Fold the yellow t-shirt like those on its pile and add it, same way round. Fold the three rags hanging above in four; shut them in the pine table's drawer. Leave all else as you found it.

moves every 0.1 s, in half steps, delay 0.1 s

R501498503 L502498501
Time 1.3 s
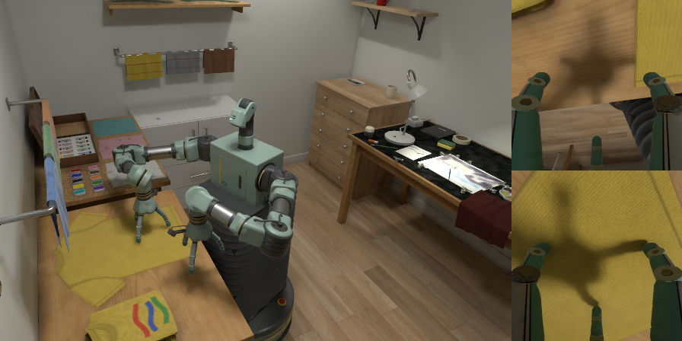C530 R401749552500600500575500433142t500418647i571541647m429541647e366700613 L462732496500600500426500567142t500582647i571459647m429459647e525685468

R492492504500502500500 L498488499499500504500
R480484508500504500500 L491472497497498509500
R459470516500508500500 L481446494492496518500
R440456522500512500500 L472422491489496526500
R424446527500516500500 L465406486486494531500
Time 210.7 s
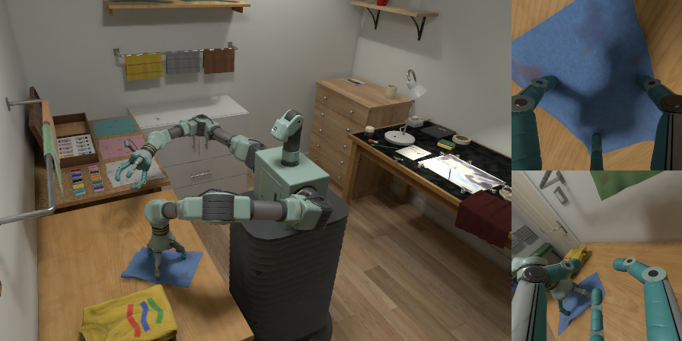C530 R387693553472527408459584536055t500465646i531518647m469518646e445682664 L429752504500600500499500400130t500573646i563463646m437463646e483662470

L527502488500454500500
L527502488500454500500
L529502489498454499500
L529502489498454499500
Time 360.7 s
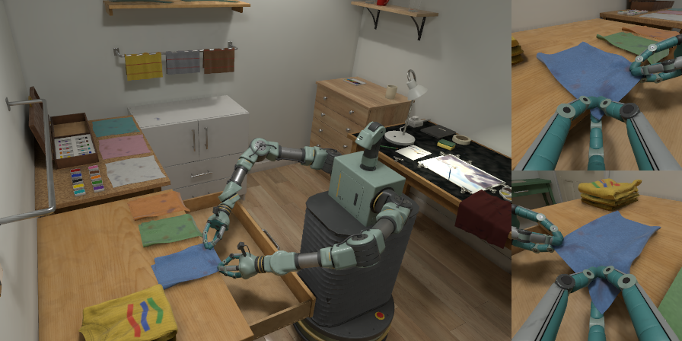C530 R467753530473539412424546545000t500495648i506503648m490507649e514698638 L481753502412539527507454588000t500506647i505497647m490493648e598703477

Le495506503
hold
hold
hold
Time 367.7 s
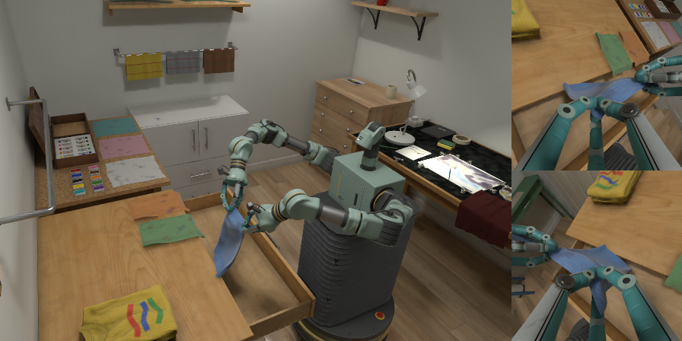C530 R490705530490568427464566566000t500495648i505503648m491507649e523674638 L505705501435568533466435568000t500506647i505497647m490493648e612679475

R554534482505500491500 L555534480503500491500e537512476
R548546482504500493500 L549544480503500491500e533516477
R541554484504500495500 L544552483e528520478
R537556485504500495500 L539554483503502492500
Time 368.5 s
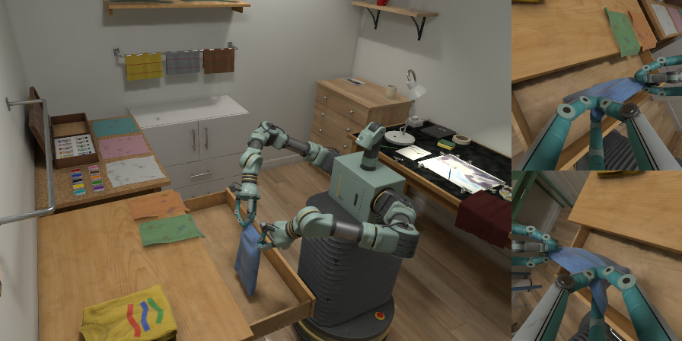C530 R502719524495572431468565569000t500495648i505503648m491507649e522676635 L517719496440572536462435566000t500506647i505497647m490493648e622685468

hold
hold
hold
R501498504
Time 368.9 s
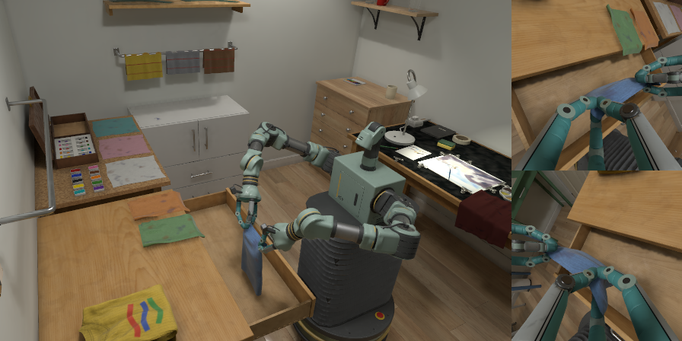C530 R503720524495572431468565569000t500495648i505503648m491507649e522676634 L517720496441572535461436566000t500506647i505497647m490493648e622685468

hold
hold
hold
hold
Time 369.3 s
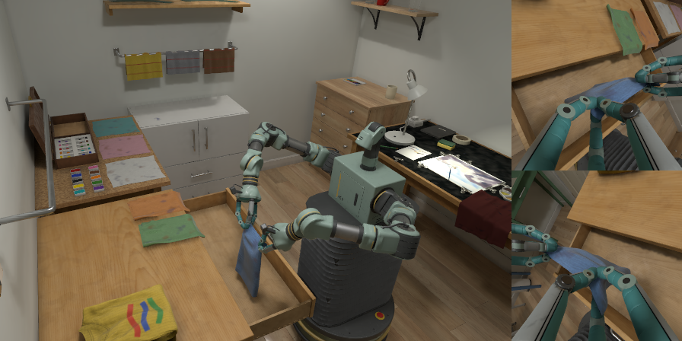C530 R503720524495572431468565569000t500495648i505503648m491507649e522676634 L517720496441572535461436566000t500506647i505497647m490493648e622685468

hold
hold
hold
hold
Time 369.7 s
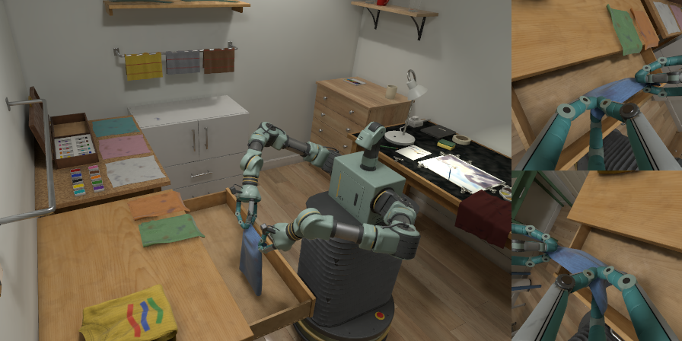C530 R503720524495572431468565569000t500495648i505503648m491507649e522676634 L517720496441572535461436566000t500506647i505497647m490493648e622685468

hold
hold
hold
hold
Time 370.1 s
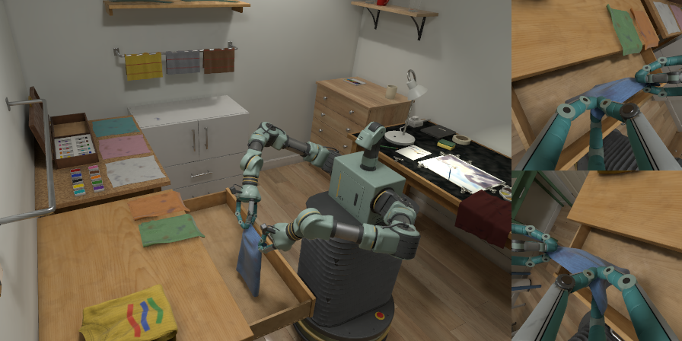C530 R503720524495572431468565569000t500495648i505503648m491507649e522676634 L517720496441572535461436566000t500506647i505497647m490493648e622685468

hold
hold
hold
hold
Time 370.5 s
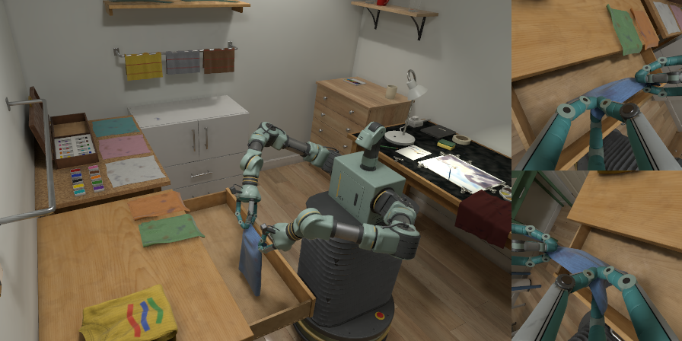C530 R503720524495572431468565569000t500495648i505503648m491507649e522676634 L517720496441572535461436566000t500506647i505497647m490493648e622685468

hold
hold
hold
hold
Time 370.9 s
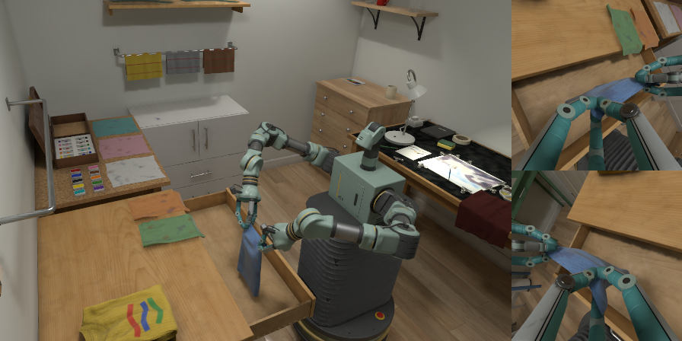C530 R503720524495572431468565569000t500495648i505503648m491507649e522676634 L517720496441572535461436566000t500506647i505497647m490493648e622685468

hold
hold
hold
hold
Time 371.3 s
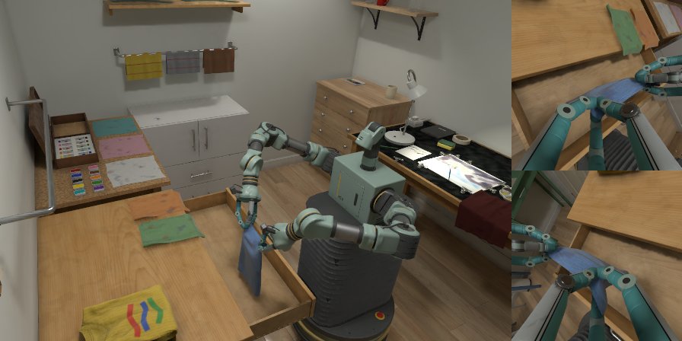C530 R503720524495572431468565569000t500495648i505503648m491507649e522676634 L517720496441572535461436566000t500506647i505497647m490493648e622685468

hold
hold
hold
hold
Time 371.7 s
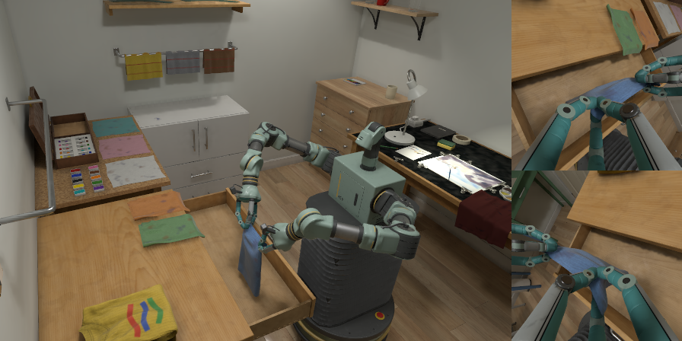C530 R503720524495572431468565569000t500495648i505503648m491507649e522676634 L517720496441572535461436566000t500506647i505497647m490493648e622685468

hold
hold
hold
hold
